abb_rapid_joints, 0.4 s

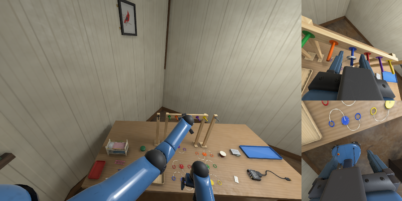R joints -7 2 113 0 -115 7, 428 -171 981, 0 0 -100, 0 -100 0, 94. L joints -31 59 42 -26 -53 54, 817 -128 1199, 80 -6 -59, 14 -94 29, 51. Torso joints 802. Camera 120 18 1753, 85 17 -50, 20 -98 0
T_ROB_R: MoveAbsJ [-7.3,1.7,113.4,0.0,-115.0,7.3], vmax, fine, tool0;
T_ROB_R: g_MoveTo 94.0;
T_ROB_L: MoveAbsJ [-30.5,58.7,42.2,-26.1,-53.3,53.9], vmax, fine, tool0;
T_ROB_L: g_MoveTo 51.3;
Set_torso [801.5];

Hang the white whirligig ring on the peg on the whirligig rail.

T_ROB_R: MoveAbsJ [-7.3,1.6,113.4,0.0,-115.0,7.3], vmax, fine, tool0;
T_ROB_L: MoveAbsJ [-33.9,48.9,63.0,-25.9,-64.8,51.7], vmax, fine, tool0;
